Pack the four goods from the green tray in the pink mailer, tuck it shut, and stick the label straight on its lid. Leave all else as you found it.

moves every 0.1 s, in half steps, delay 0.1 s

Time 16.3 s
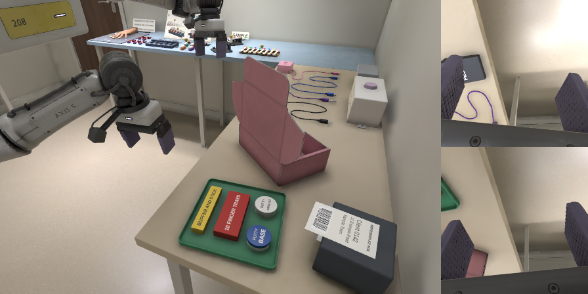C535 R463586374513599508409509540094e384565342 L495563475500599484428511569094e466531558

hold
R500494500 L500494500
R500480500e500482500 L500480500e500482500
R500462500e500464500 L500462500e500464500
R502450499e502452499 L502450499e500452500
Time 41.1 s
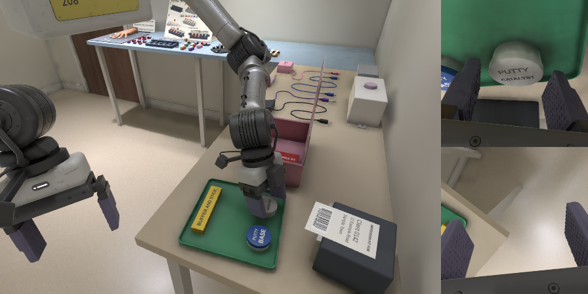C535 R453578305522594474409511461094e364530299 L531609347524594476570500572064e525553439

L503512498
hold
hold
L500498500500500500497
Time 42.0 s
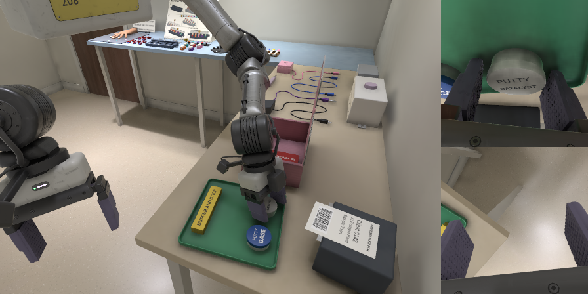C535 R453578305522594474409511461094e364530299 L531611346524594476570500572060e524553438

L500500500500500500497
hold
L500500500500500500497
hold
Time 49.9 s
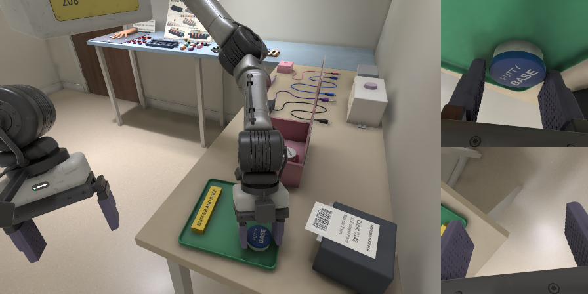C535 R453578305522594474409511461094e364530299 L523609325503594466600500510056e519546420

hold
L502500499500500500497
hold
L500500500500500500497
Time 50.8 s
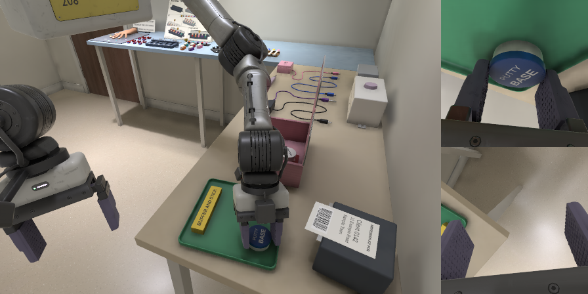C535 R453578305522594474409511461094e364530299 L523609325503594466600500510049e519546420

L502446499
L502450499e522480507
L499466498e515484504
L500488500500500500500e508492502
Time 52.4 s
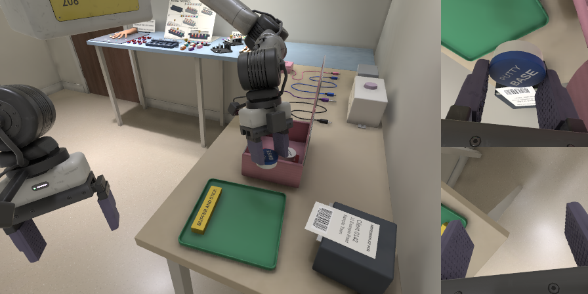C535 R453578305522594474409511461094e364530299 L531583360516594469589500546049e539543454

L524508611500464500500
L523518607500466500500
L521532596502470499500
L518546582502474499500
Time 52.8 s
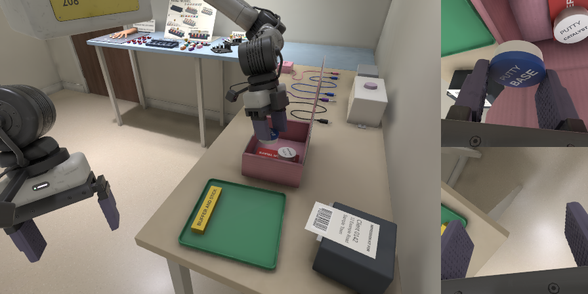C535 R453578305522594474409511461094e364530299 L536583382523594474575501567049e540543475

L510558551501484502500
L504566524501492502500
L502566506
L500560500
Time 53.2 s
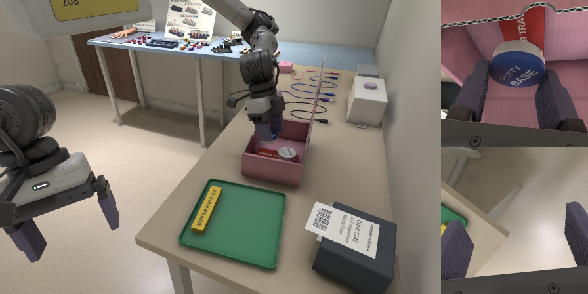C535 R453578306522594474409511461094e364530299 L539595394526594478565500576049e537545485

L500544500e492510498
L500528500499500498510
L500514500
hold
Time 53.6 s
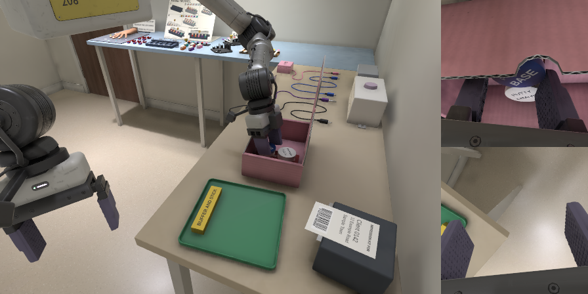C535 R453578305522594474409511461094e364530299 L539604394526594478565500576049e535548485

L500500500
hold
hold
hold
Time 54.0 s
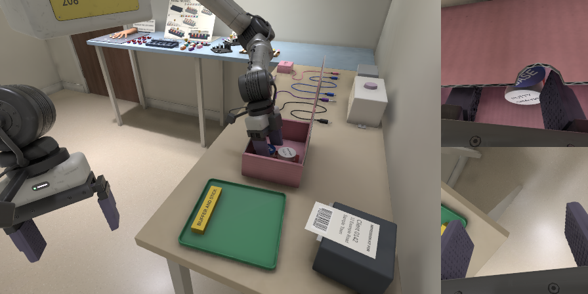C535 R453578305522594474409511461094e364530299 L539605394526594478565500576059e535548485

hold
L500474500
L500448500500500500497
L498430497500504500500
L492426491501508502500
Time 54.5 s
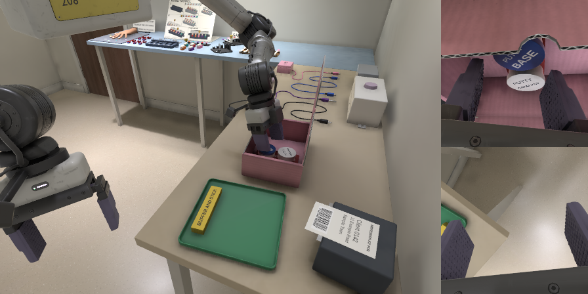C535 R453578305522594474409511461094e364530299 L538598394526594478565500576059e536547485

L473430470501522502500
L454438446500538500497e519482453
L437458427500552500500e516488434
L428472418501560502497
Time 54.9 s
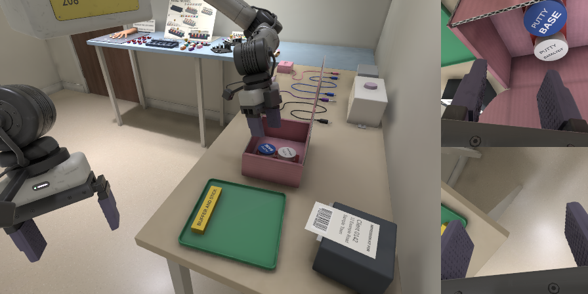C535 R453578305522594474409511461094e364530299 L532584387521594473579500562053e540543481

L423492417501564502500
L422506415500564500497
L424522419500562500500
L425534420500560500497
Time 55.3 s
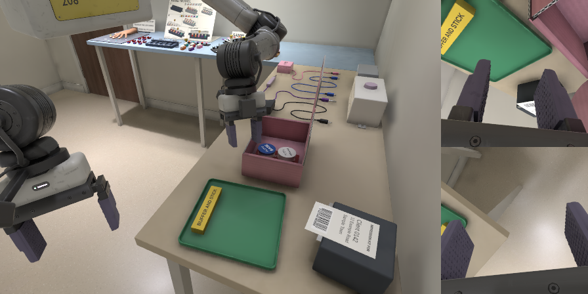C535 R453578305522594474409511461094e364530299 L516584369507594467598500521047e540543464

L428546425501558502500
L434552431501554502497
L448546443500544500500
L462534461499532498500
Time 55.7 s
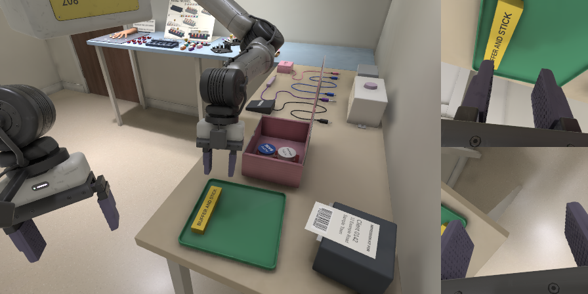C535 R453578305522594474409511461094e364530299 L502593354494595468598500481041e535546447

L479518480500518500500
hold
hold
hold
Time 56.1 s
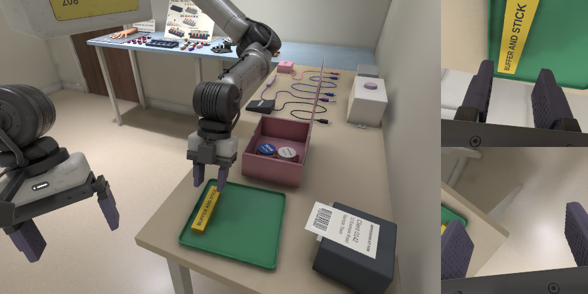C535 R453578305522594474409511461094e364530299 L498597350490595469595500470041e532547441

L498516494e497500495
L495534489
L494544484
L493544486
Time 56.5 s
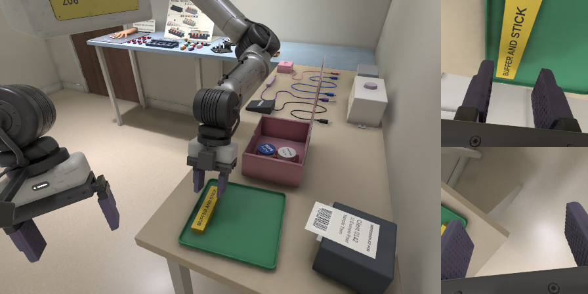C535 R453578305522594474409511461094e364530299 L498601349490595469595500470041e531547440

L496540486
L497536488
L498528489
L498522494
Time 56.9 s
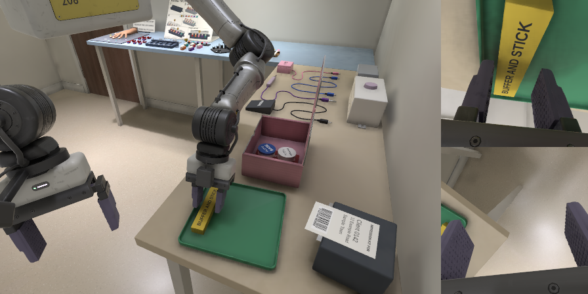C535 R453578305522594474409511461094e364530299 L497609346490595469595500470041e526550437

L501512497
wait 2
L500500500500500500497
L500500500500500500496
hold
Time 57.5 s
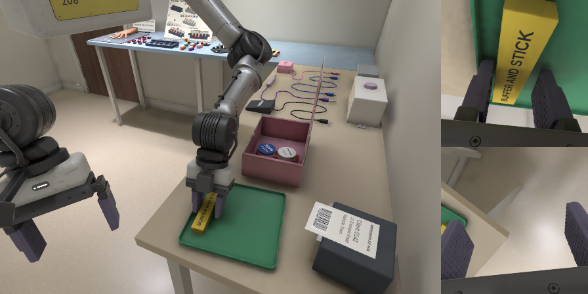C535 R453578305522594474409511461094e364530299 L497611346490595469595500470041e525551436

L500500500500500500497
hold
L500500500500500500497
hold
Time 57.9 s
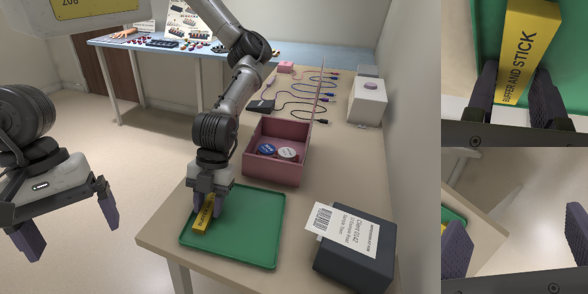C535 R453578305522594474409511461094e364530299 L497611346490595469595500470034e525551436

L500500500500500500497
hold
L500500500500500500497
hold
hold
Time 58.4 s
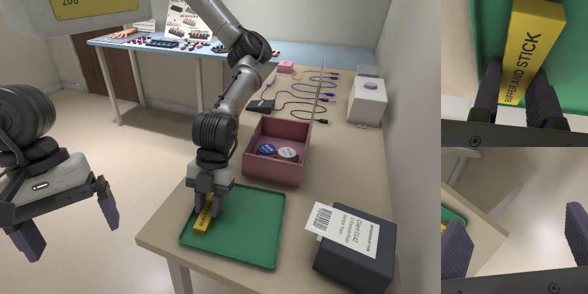C535 R453578305522594474409511461094e364530299 L497611346490595469595500470027e525551436

L500496500
L500476500
L500454500
L502444499
L500452500
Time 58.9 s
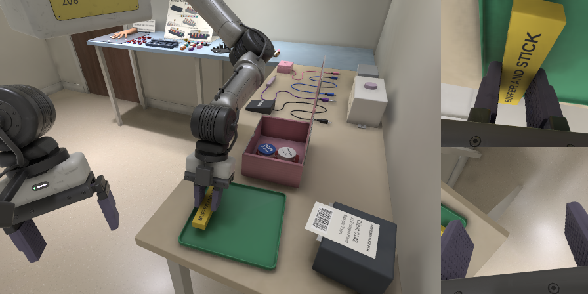C535 R453578305522594474409511461094e364530299 L496605346490595469595500470027e526550437

L500470500
hold
hold
hold
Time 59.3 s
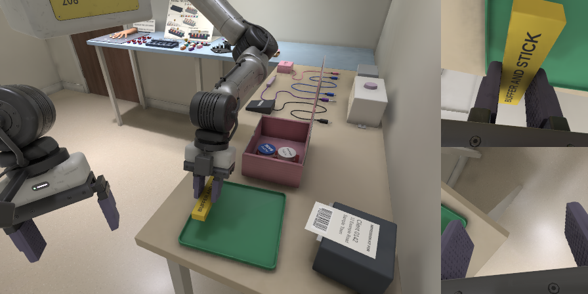C535 R453578305522594474409511461094e364530299 L497600346490595469595500470027e529548437

hold
L516486516500498500500
L532470534500494500500
L554454553500490500500e544476555
L563448561500488500500e549468566
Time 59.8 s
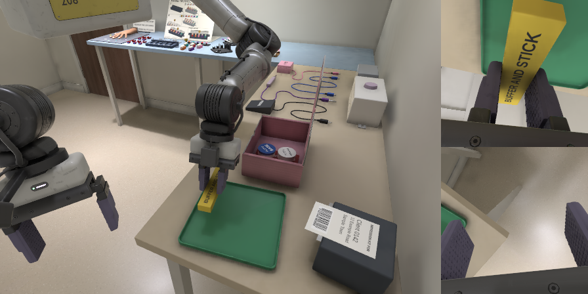C535 R453578305522594474409511461094e363530299 L501596350491595469596500473027e531546440

L570450569500486500500
L572458572500484500500
L574468575500484500500
L577476576500484500500
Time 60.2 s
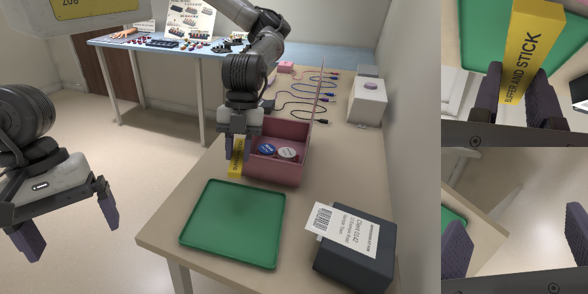C535 R453578305522594474409511461094e364530299 L515586364494594468599500483027e540540455

L580490576500484500500
L578502578500484500500
L576514577500486500500
L575522573500486500500e504478574
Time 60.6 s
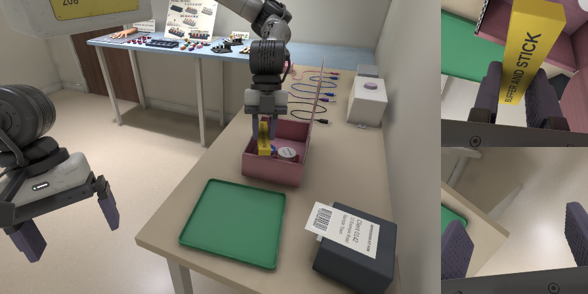C535 R453578305522594474409511461094e364530299 L532584380498594467600500494027e545535474

L561540558502488499500
L540556538502492499500
L518564519
L504558507
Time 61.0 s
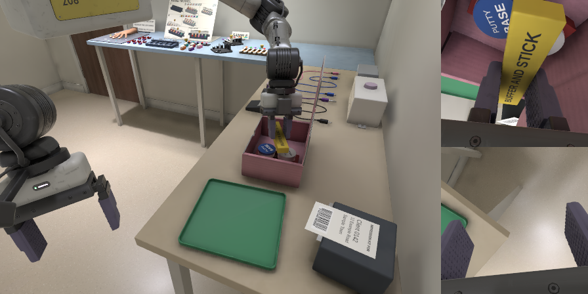C535 R453578305522594474409511461094e364530299 L543593391501595468600500502027e544534486

L500542500
L499528498500500500510
L502514499
hold
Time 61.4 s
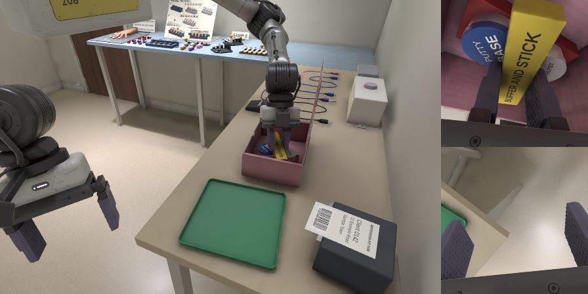C535 R453578305522594474409511461094e364530299 L543602391501595468600500502027e542537485

L500500500
hold
hold
hold
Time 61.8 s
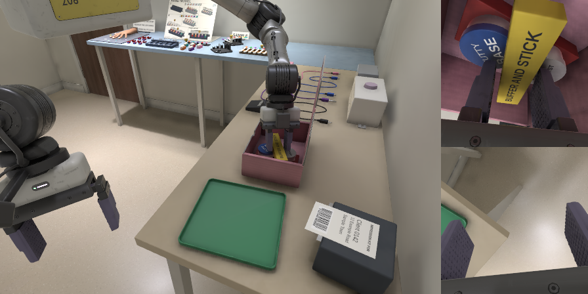C535 R453578305522594474409511461094e364530299 L543602391501595468600500502037e542538485

hold
R523492513500486500460 L500474500
R551482529498470501460e548510492 L501448504500496500509
R579470546499456503460 L506428520506486501500
R594464555499448503460 L506426542514476503500
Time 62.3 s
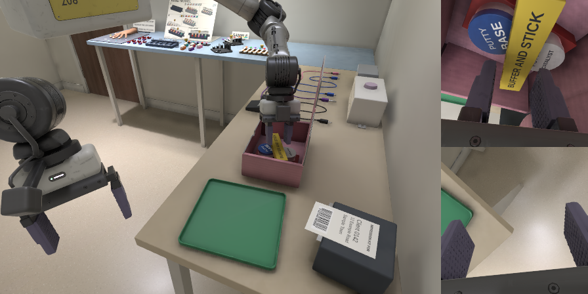C535 R460575309525594477415510449088e368531298 L543595392501595468600500504038e543536486

R598462557499444503460 L503434565521460506500
R600462556498444501460 L505448583526448507500
R599460554498446501500 L511458592530444509500e506462542
R600458553498446501500 L516458593531442513500e506458544
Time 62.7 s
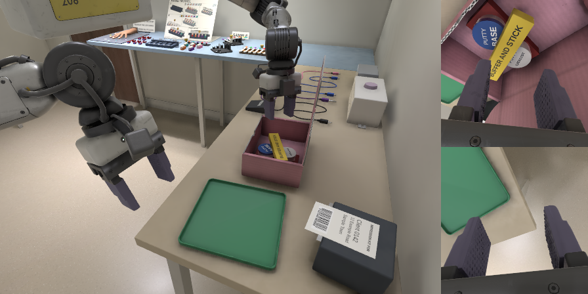C535 R480568321531594487441508420052e388535297 L544582406505599484594501533046e545529494

R601458550498448501500 L525458591528440517500
R600460553498448501500 L530460588527440518500
R598460553498448501500 L536464582524442522500
R598460553498446501500 L541464576521442524500
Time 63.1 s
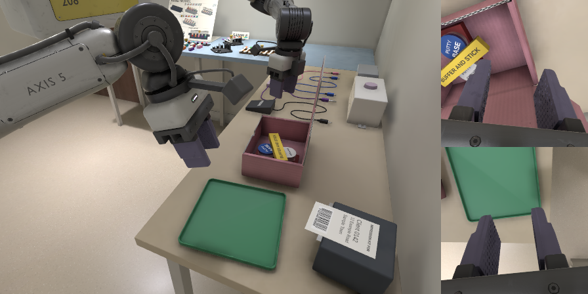C535 R501559332532595498475507403035e410533299 L549574424496600504572500569046e545521503

R598460553497446499500e602464526 L547466570519442525500
R597460555497444499500 L549468566517442525500
R597460555497444499500 L549472559513442527500
R597462558497442499500 L552476552510442529500
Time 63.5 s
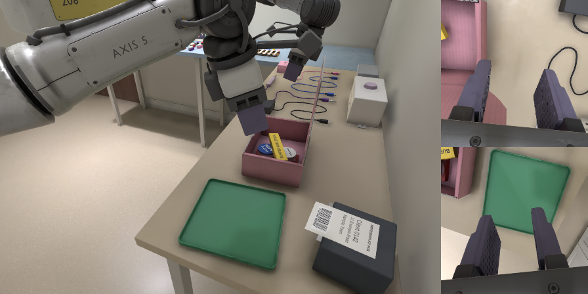C535 R521551342530595509514505401035e432526304 L559567438475596510538500592046e544514510

R593464563497440499500 L553478544506442530500
R589466565498438497500 L554482534504442531500
R583470570498436497500 L553486525499442532500
R575474573498434497500 L553492518497442531500
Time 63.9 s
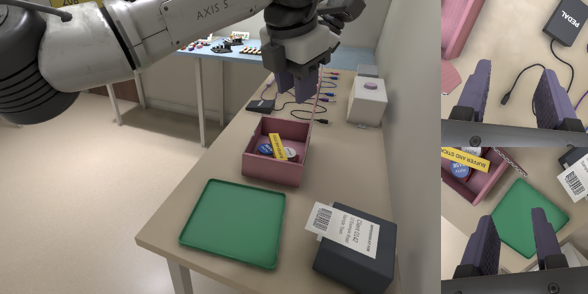C535 R540544355525595520554503416035e452518316 L570563447452588498497500600046e543512513

R563480576498432497500 L553496508493442529500
R554486574498434497500 L551502497490442528500
R543488565496442498500 L548506485487442528500
R533490550496454498500 L545512477486442526500
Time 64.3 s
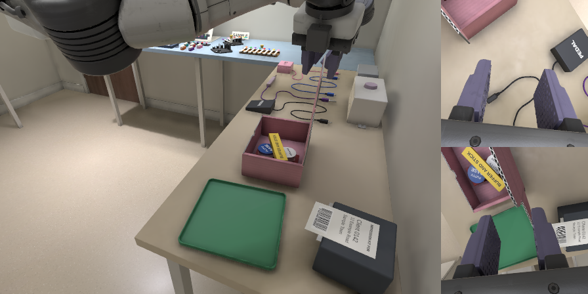C535 R553540371515595528587501450035e467511332 L580562448441575471456500590046e544514511

R519496528499474498500 L542520462481442522500e500522486
L536528449478442522500e497526488
L527536436476442518500
L522540428475444517500
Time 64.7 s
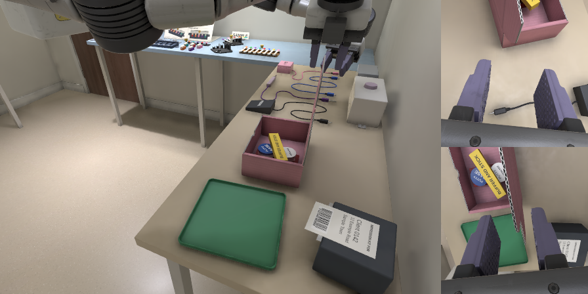C535 R556539376511595529594500465035e473507342 L589566439448559438424500564046e544519508

L519536435477450513500
L516530448482460509500
L509516470491478504500
hold
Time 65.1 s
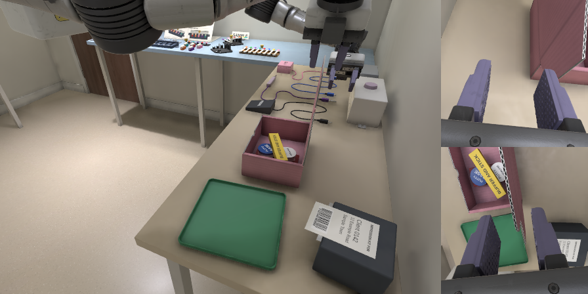C535 R556539376511595529593500464035e473507342 L593573427467544417407500537046e541527506

hold
L501500502500500500500
hold
hold
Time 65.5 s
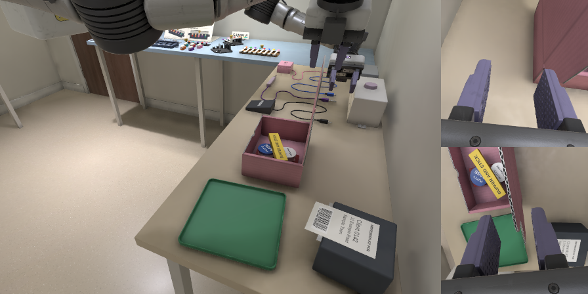C535 R556539376511595529593500464035e473507342 L593574427468544416407500536046e541528506

hold
hold
R502520503 L491500489
R502540506 L484500479
R501556509 L478500474
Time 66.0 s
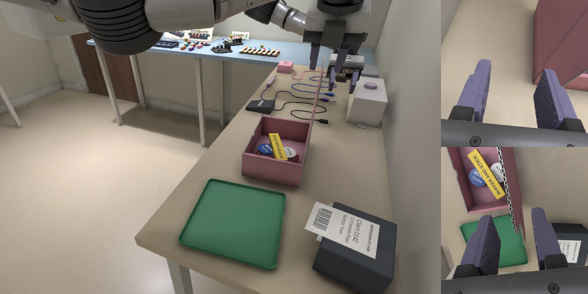C535 R557541376511595529593500464035e473507342 L592573426468544416407500536046e541528506

R501556509 L479500476
R504552509 L482500476
R503544508 L483500478
R501526504 L488500486
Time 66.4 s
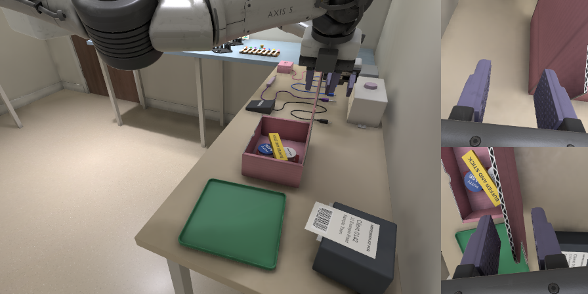C535 R557552378511595529593500464035e473513345 L588573420468544416407500536046e540529507

R500510500
hold
R500500500500500500465
hold
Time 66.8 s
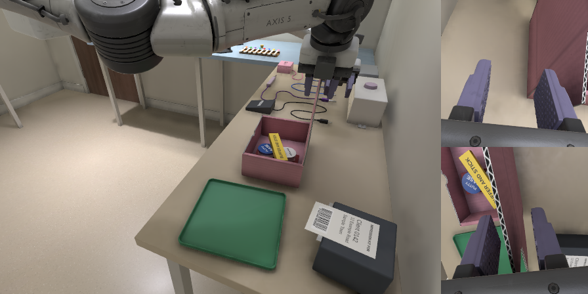C535 R557555378511595529593500464035e473515345 L586573419468544416407500536046e540529507

hold
hold
hold
hold
hold
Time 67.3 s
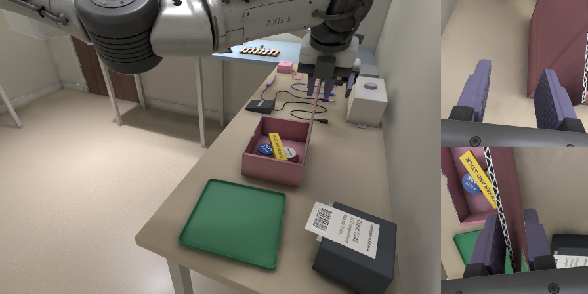C535 R557555378511595529593500464018e473515345 L587573419468544416407500536046e540529507

hold
L498500501
L484500506
L467500512
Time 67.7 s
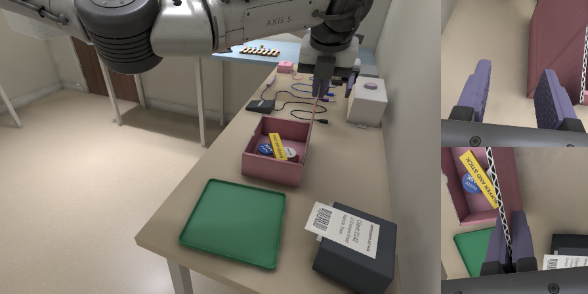C535 R557555378511595529593500464002e473515345 L586573419468544416407500536046e540529507

L456500513
L452500508
L451500499
L450500490
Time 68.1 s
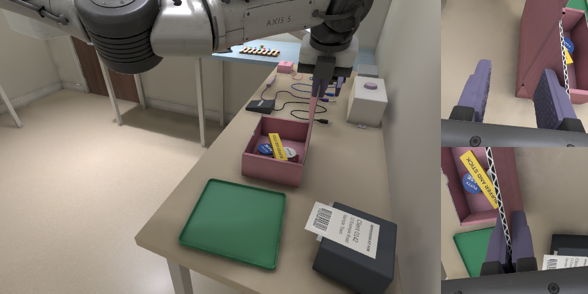C535 R557555378510595529594500466002e473515345 L579573422468544416406500535046e537527514

L454500478e496492512
L460500469e501494502
R504500499 L469500458
L479502454
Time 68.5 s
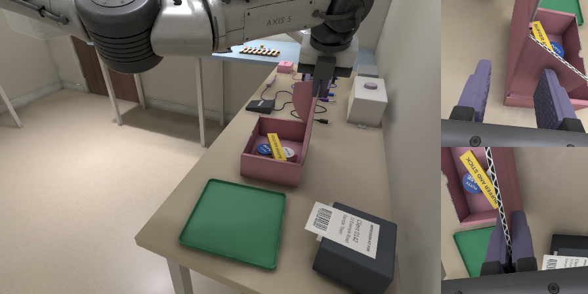C535 R557555378510595529594501467002e473515345 L570573418469544416406500535046e536526517

L491500451
L499500455
L502500470
hold
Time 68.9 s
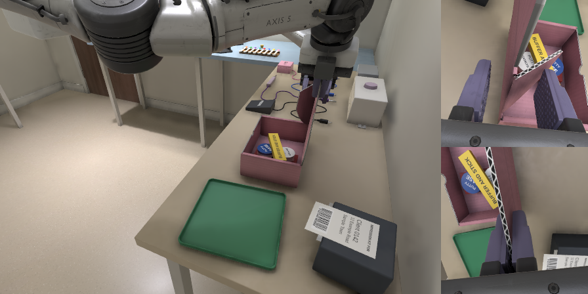C535 R557555378511595529593500464002e473515345 L568573409468544416407500536046e538528512

hold
L500500500500498500460
L500500500500498500460
L500500500500500500460
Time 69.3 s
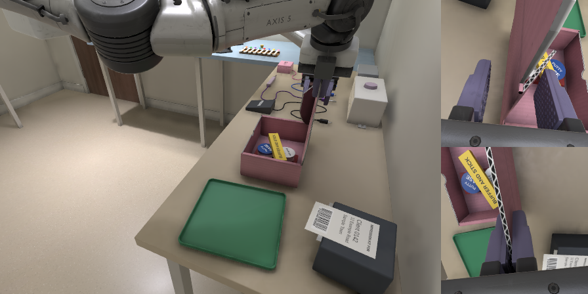C535 R557555378511595529593500464002e473515345 L568573408468544416407500536046e538529511

L500500500500500500460
L502500499500500500465
L503500501
hold
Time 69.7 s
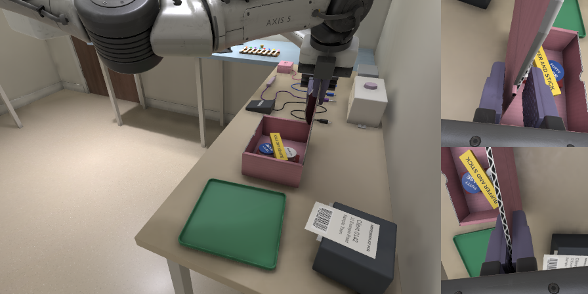C535 R557555378512595529593500464002e473515345 L567573408468544416407500536017e538529511

hold
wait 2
R499500498500500500528
hold
hold
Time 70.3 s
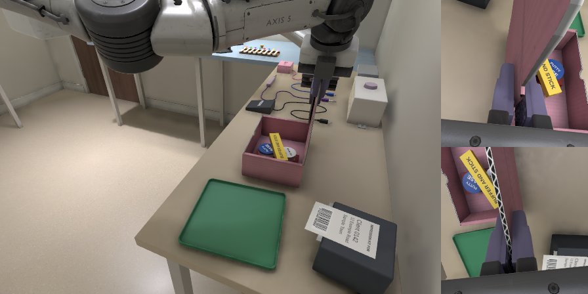C535 R557555378511595529594500465002e473515346 L568573408467544416407500537007e538529511

hold
hold
hold
hold
